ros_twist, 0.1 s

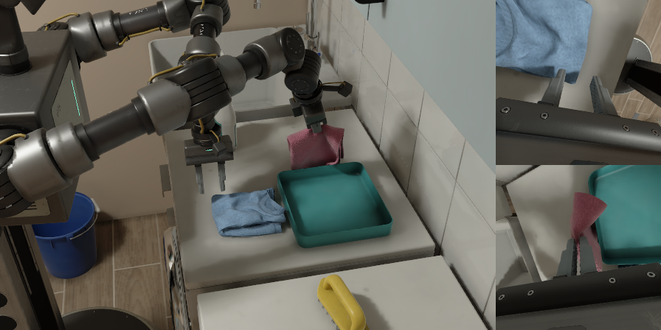R 684 102 169, 22 34 -91, 11 -94 -33, 7. L 424 18 67, 2 -21 -98, -99 -12 0, 39. Base. Camera 463 -1122 995, 3 79 -61, 100 -6 -3

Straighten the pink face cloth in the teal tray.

right_twist: {linear: {x: 0.017, y: -0.065, z: -0.034}, angular: {x: -0.12, y: 0.00, z: 0.00}}
right_gripper: {position: 0.004}
left_twist: {linear: {x: 0.000, y: 0.000, z: 0.000}, angular: {x: 0.00, y: 0.00, z: 0.00}}
left_gripper: {position: 0.039}
cmd_vel: {linear: {x: 0.000, y: 0.000}, angular: {z: 0.00}}
